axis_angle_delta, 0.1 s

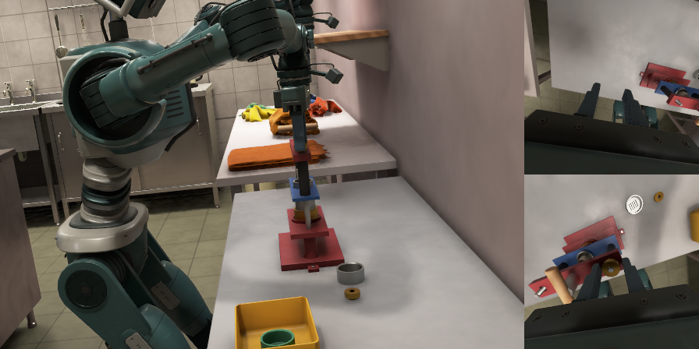R 384 -77 265, 0 0 -100, -17 -99 0, 36. L 434 295 368, 0 0 -100, 0 -100 0, 38. Base. Camera 320 -1335 496, -2 97 -22, 99 -1 -11

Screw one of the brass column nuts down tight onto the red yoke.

right position: 0.0 0.1 0.0; rotation: 0.00 0.00 1.00 28.0
left position: 0.0 0.0 0.0
base: 0.0 0.0 0.0
